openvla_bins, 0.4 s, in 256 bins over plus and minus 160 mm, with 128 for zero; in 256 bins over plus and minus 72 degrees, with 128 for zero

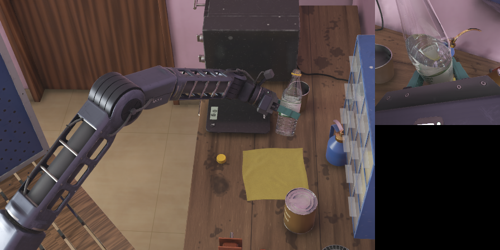R 345 -40 1834, 91 41 4, -9 28 -96, 59. Camera 1513, -8 -65 -76

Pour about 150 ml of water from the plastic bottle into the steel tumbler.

128 134 136 104 122 136 126
